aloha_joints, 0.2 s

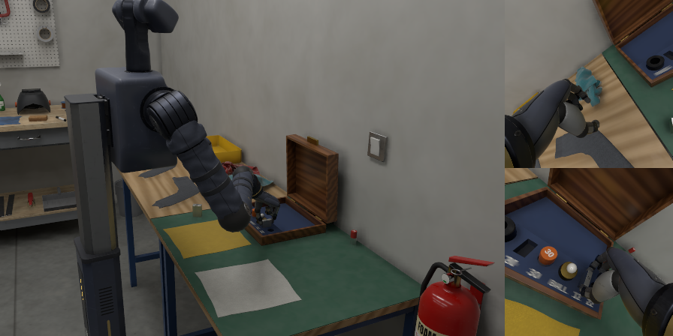R joints 26 13 -60 94 -4 -78 66, 490 -8 877, 0 2 -100, 100 -7 0, 17, tips 15 25 124, 15 69 125, 7 45 63, -10 42 56, -22 42 51. L joints -27 57 16 124 45 -60 23, 410 400 1007, 0 0 -100, -100 0 0, 26, tips 15 -19 124, 15 -75 125, 6 -44 74, -10 -40 66, -21 -39 60. Torso joints 851. Camera -332 -1385 1607, 46 83 -31, 88 -48 1
[-0.469, 1.000, 0.284, 2.156, 0.783, -1.046, 0.399, 0.27, 0.015, -0.019, 0.124, 0.015, -0.075, 0.125, 0.006, -0.044, 0.074, -0.010, -0.040, 0.066, -0.021, -0.039, 0.060, 0.445, 0.229, -1.052, 1.633, -0.076, -1.358, 1.151, 0.18, 0.015, 0.025, 0.124, 0.015, 0.069, 0.125, 0.007, 0.045, 0.063, -0.010, 0.042, 0.056, -0.022, 0.042, 0.051, 0.851]

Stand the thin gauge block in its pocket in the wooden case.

[-0.470, 1.000, 0.285, 2.155, 0.784, -1.045, 0.398, 0.26, 0.015, -0.020, 0.124, 0.015, -0.076, 0.125, 0.006, -0.044, 0.074, -0.010, -0.040, 0.066, -0.021, -0.039, 0.060, 0.444, 0.228, -1.053, 1.633, -0.077, -1.358, 1.152, 0.17, 0.014, 0.024, 0.124, 0.015, 0.069, 0.125, 0.007, 0.045, 0.063, -0.011, 0.042, 0.056, -0.022, 0.042, 0.051, 0.851]
